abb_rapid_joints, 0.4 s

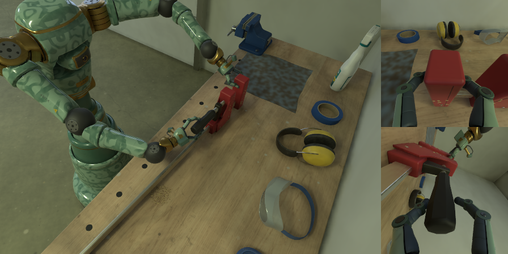R joints 60 2 -35 35 131 -53 -125, 577 62 985, 34 93 11, -42 5 91, 33, tips 0 -25 96, 0 19 96. L joints 100 56 -115 78 -143 14 -25, 602 309 1000, 90 -10 -43, -11 -99 -1, 31, tips 0 20 95, 0 -22 96. Torso joints 380. Camera 820 -404 1614, -32 54 -78, 83 55 4
T_ROB_R: MoveAbsJ [59.9,2.1,-35.1,35.3,130.9,-53.3,-124.7], vmax, fine, tool0;
T_ROB_R: g_MoveTo 32.9;
T_ROB_R: Set_thumb [0.0,-25.2,95.6];
T_ROB_R: Set_index [0.0,18.6,95.9];
T_ROB_L: MoveAbsJ [100.4,56.1,-115.2,77.7,-142.7,14.0,-25.1], vmax, fine, tool0;
T_ROB_L: g_MoveTo 31.2;
T_ROB_L: Set_thumb [0.0,20.3,95.4];
T_ROB_L: Set_index [0.0,-21.8,95.8];
Set_torso [380.3];

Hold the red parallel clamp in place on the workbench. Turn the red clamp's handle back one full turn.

T_ROB_R: MoveAbsJ [63.1,9.4,-50.8,46.1,131.4,-43.2,-73.2], vmax, fine, tool0;
T_ROB_R: g_MoveTo 43.2;
T_ROB_R: Set_thumb [0.0,-27.3,97.0];
T_ROB_R: Set_index [0.0,25.6,96.9];
T_ROB_L: MoveAbsJ [100.4,55.9,-115.3,77.3,-142.5,13.6,-25.2], vmax, fine, tool0;
T_ROB_L: g_MoveTo 16.2;
T_ROB_L: Set_thumb [0.0,-9.7,79.4];
T_ROB_L: Set_index [0.0,20.2,64.8];
